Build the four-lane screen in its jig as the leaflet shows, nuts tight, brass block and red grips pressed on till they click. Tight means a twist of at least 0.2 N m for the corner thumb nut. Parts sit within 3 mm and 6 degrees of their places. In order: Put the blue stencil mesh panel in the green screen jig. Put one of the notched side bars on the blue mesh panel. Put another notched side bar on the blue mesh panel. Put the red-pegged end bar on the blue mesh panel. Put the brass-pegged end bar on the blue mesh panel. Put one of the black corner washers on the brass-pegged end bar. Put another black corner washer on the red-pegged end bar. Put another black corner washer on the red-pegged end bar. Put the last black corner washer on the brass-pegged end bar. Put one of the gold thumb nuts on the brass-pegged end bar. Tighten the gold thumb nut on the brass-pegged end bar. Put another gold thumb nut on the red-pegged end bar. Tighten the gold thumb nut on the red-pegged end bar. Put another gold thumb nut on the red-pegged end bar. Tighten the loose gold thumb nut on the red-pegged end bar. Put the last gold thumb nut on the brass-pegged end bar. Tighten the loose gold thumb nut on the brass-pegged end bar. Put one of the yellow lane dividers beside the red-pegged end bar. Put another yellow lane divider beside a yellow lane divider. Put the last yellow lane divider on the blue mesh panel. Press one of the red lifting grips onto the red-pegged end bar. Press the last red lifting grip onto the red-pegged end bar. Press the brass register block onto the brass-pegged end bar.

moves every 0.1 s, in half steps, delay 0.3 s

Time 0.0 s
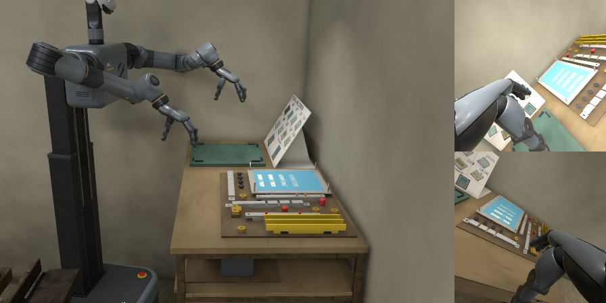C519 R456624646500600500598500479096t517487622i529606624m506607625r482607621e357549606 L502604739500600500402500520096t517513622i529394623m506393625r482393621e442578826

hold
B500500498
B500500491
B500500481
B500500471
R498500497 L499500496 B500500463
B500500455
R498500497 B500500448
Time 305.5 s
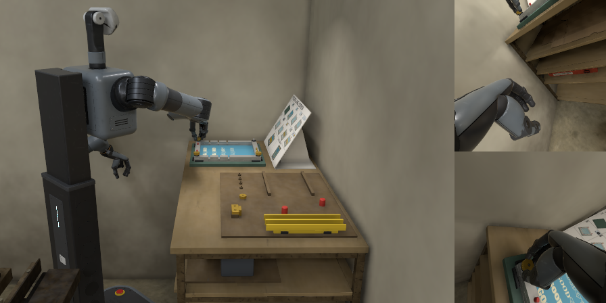C519 R465669803499600501573500568018t515530623i525565624m506563624r487541563e471608698 L372707771501600501431501428030t517476624i526430625m506430625r487459566e298597783

R502500499499538498500r500501497
R502500499499538498500i499487496m500486494
R502500499500536500500e469496525
R500500497500524500500t508528489r500501498
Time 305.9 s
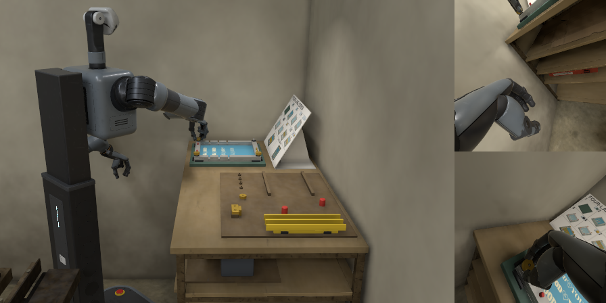C519 R465669804499600501588500547017t513530623i525564624m506564624r487541559e466610702 L372707771501600501431501428030t517476624i526430625m506430625r487459566e298597783

R502500496
hold
hold
R502500496500512500500t510528489
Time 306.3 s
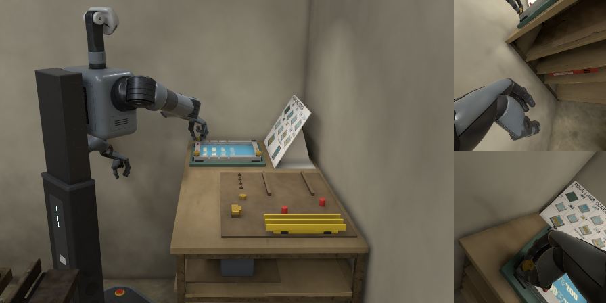C519 R465669804500600501596500528016t513531623i525563624m506564624r487542557e460610707 L372708771501600501431501428030t517476624i526430625m506430625r487459566e298597783

R502500496500522500500
R502500496498532501500
R502500496498536501500
R502500496500524500500
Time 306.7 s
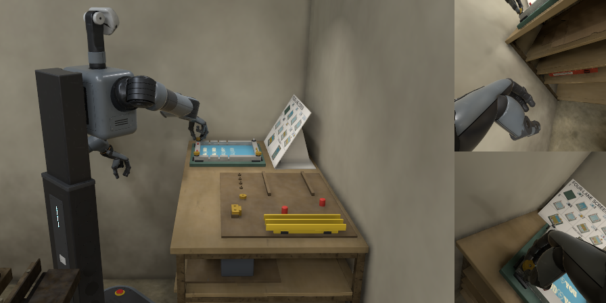C519 R465669804500600501597500523016t514531623i525563624m506564624r486542556e459610708 L372707771501600501431501428030t517476624i526430625m506430625r487459566e298597783

hold
R502500493500504500500
hold
Rt508522492i499491497m500489495
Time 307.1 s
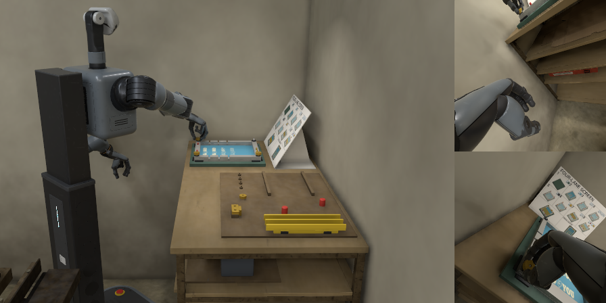C519 R465669804499600501600500504016t515531623i525563624m506564624r486542556e451609712 L372708771501600501431501428030t517476624i526430625m506430625r487459566e298597783

R501498494t503508498i500497499m500496498
Rt500499500i500501500m500501500
Rt500499500i500501500m500501500
Rt500498500i500501500m500501500
Rt500498500i500501500m500502500
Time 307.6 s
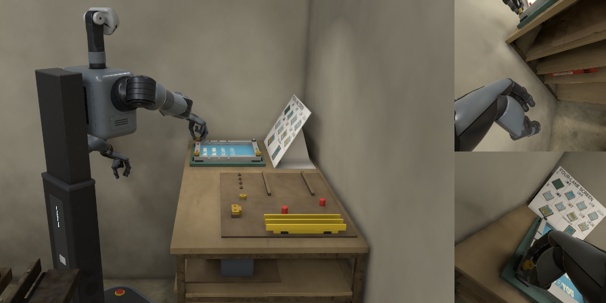C519 R465669804500600501600500504018t515530623i525564624m506565624r486542556e451609712 L372708771501600500431501428030t517476624i526430625m506430625r487459566e298597783

R500496500t500494500i500505500m500506500r500499502
R501480502t501488500i501512500m500511500r500499505
R505464493t502489500i501512500m500510500r500499505
R522466457i501507500r500499506e564502465
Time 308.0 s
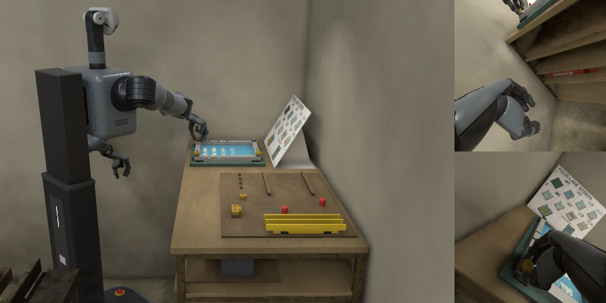C519 R465668803500600501600500503023t515527623i525567624m506567624r486542556e451609712 L372707771501600501430501428030t517476624i526430625m506430625r487459566e298597783

R545478418r500499505e598514430
R559488392r500499505e603522408
R561494380498502501500e590522398
R555498380e575518392
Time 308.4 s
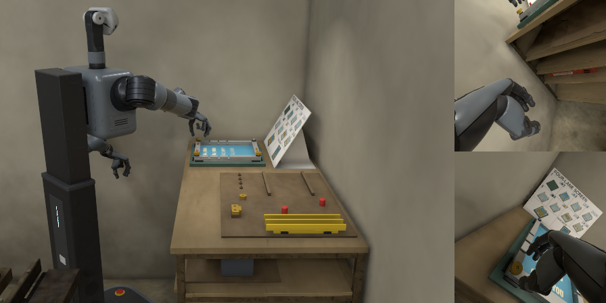C519 R468662798500600501600500503046t517516623i526578625m506578624r487541563e458608709 L372708771501600500430501428030t517476624i526430625m506430625r487459566e298597783

R551498381497502500500e563512389
R549500379497502500500e554506385
R548502377e545500380
R547502376498502501500e535492377
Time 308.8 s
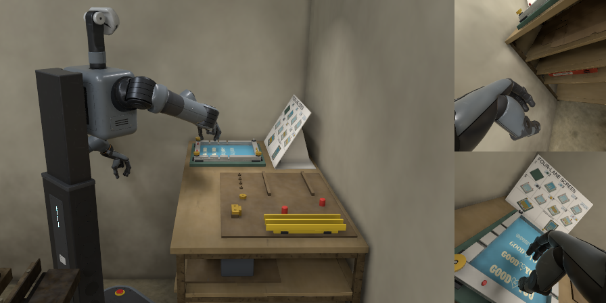C519 R480661772500600501600500502046t517515623i526578625m506578624r487540567e478613686 L372707771501600501430501428030t517476624i526430625m506430625r487459566e298597783

R546500374e526480375
R543500377498502501500
R540502376
R539502375497502500500
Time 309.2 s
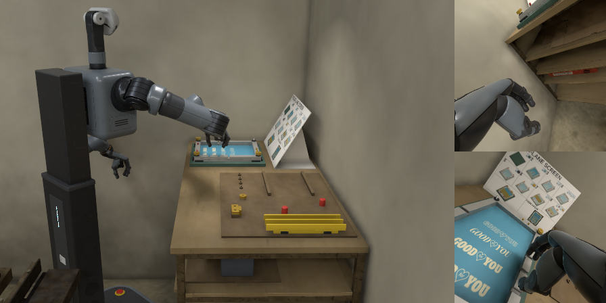C519 R491661746500600501600500501046t517515623i526578625m506578624r487540567e488613660 L372707771501600501431501428030t517476624i526430625m506430625r487459566e298597783

R539500375e487430378
R537502376500502500500
R536502375500504500500
R533502374
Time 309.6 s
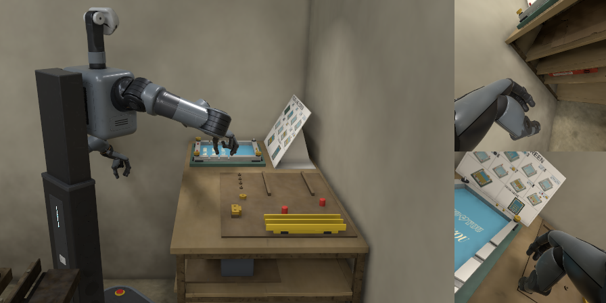C519 R499661718500600501600500500046t517515623i526578625m506578624r487540567e489605632 L372707771501600501430501428030t517476624i526430625m506430625r487459566e298597783

R530502374
R530504374498502501500
R527506374
R525510373500502500500
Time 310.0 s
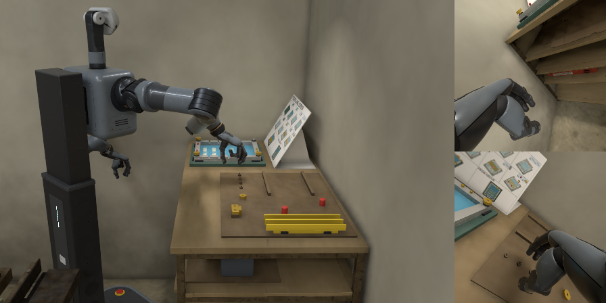C519 R507661691501600501600499499046t517515623i526578625m506578624r487540567e482583608 L372707771501600501430501428030t517476624i526430625m506430625r487459566e298597783

R523514375e448414508
R519524383500502500500
R514532399
R506538437498502501500
